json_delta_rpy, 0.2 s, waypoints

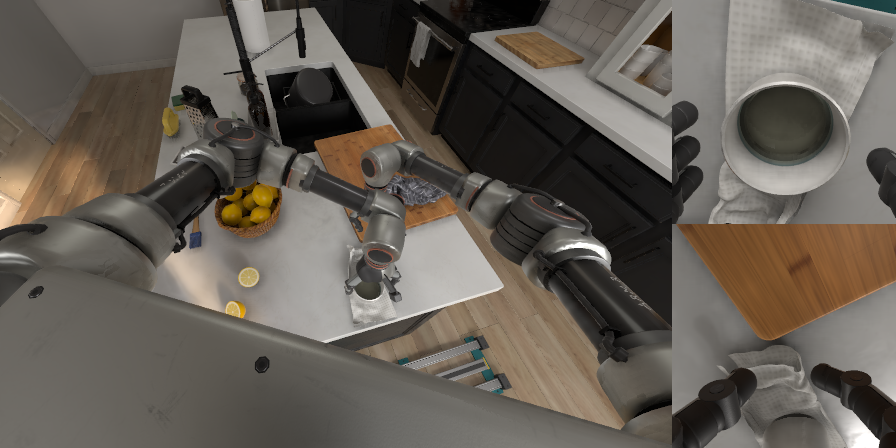R 545 26 84, -17 -3 -99, 18 -98 0, 34, tips 0 -27 144, 23 101 131, 0 25 146, -23 101 131. L 379 -9 73, 1 0 -100, -60 80 0, 107, tips 0 63 145, 23 -61 147, 0 -61 146, -23 -61 147. Base. Head 15 56. Camera 119 18 723, 54 14 -83, 26 -97 0

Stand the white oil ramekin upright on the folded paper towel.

{"right": {"thumb": {"thumb_x": 0.0, "thumb_y": 0.3, "thumb_z": -0.1}, "index": {"index_x": 0.0, "index_y": 2.4, "index_z": -2.3}, "middle": {"middle_x": 0.0, "middle_y": 0.4, "middle_z": 0.1}, "ring": {"ring_x": 0.0, "ring_y": 2.5, "ring_z": -1.6}}, "left": {"position": {"x": -2.9, "y": 8.5, "z": 32.3}, "rotation": {"roll": -0.2, "pitch": 0.5, "yaw": 2.0}, "grip": 0.85, "thumb": {"thumb_x": 0.0, "thumb_y": 0.7, "thumb_z": 0.0}, "index": {"index_x": 0.0, "index_y": -0.4, "index_z": -0.1}, "middle": {"middle_x": 0.0, "middle_y": -0.4, "middle_z": -0.1}, "ring": {"ring_x": 0.0, "ring_y": -0.5, "ring_z": -0.1}}}
